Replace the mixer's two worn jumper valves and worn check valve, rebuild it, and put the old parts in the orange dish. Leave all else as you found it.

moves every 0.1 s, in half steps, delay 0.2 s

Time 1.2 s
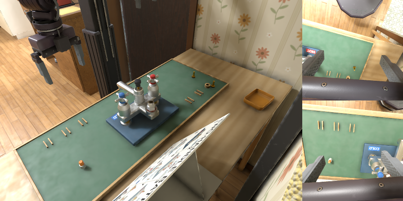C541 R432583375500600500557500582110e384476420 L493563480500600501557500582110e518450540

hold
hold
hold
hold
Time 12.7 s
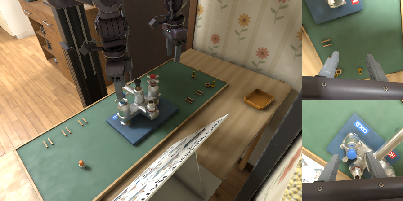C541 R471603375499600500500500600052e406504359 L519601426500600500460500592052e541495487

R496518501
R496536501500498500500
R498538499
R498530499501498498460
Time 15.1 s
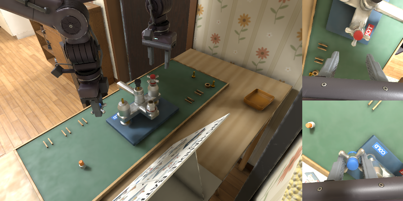C541 R452613360500600500496500600030e390505354 L503599408500600500410500543052e536498468

R451558464498496499500e475532500 L484514484498454499500
R459554471498496499500e480542502 L491514490500462500500
R469548479500496500500 L494510498500478500500
R479544486 L499502502
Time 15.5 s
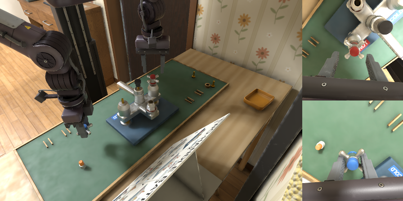C541 R440627351500600500493500600030e382511354 L498602402500600500400500506052e533503461

R487536493500498500500
R494526498
R497512501498498499500
R499502502
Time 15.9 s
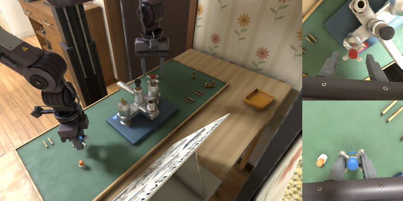C541 R436636347500600501491499600030e380517354 L498603402500600500400500500052e533504460

hold
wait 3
R501496504 L501498504
R502496505 L500498506
hold
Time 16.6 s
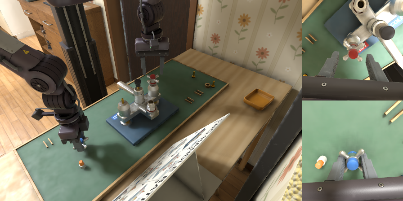C541 R436638347500600500490500600030e380518355 L498603402500600500400500500052e533504460

hold
hold
R499514502 L497518501
R499530502500500500522 L498536499
R499524502 L497538501
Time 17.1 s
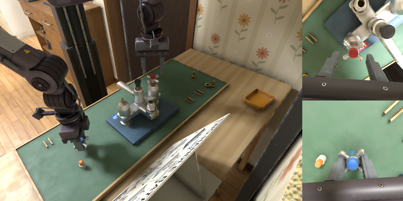C541 R437638348500600500490500600030e381518355 L498603402500600500400500500052e533504460

L500530500500500500460
L499520502500500500460
R499502502 L499510502498500499460
hold
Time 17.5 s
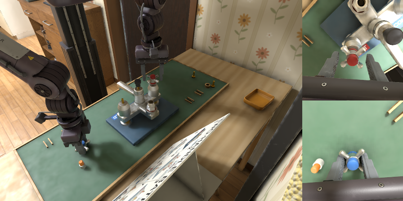C541 R436642348500600500490500600042e382521355 L498610402500600500400500500052e532508458

L501500504500500500460
L501498504
hold
hold
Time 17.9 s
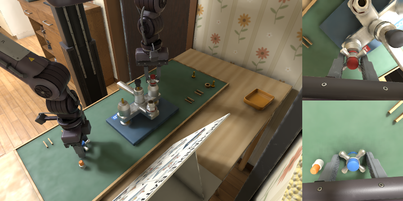C541 R437642347500600500490500600052e382521355 L498612401500600500400500500030e532509458

hold
R501472504 L501474504
R502446505500500500510 L504452508
R509432512 L518454527e514468526
R518428521499498502500 L533478550
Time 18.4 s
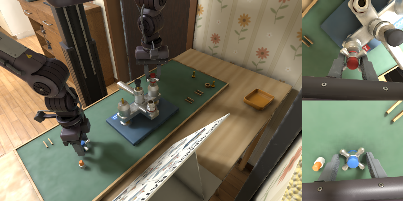C541 R437638347500600500490500600052e381520355 L498609401500600500400500500030e532508459

R539424533 L548508563
R556426545500498500500e537468498 L556536570
R564432552500496500500 L556550570
R564436554 L552556569
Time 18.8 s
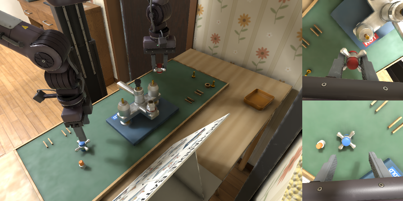C541 R441625352500600500489500599062e380513354 L504606411500600500400500500030e537504469

R566442555502496501500 L548558563
R566452555502496501500 L543560558
R562468553500496500500e567486513 L536558549
R555484549500496500500 L528554540
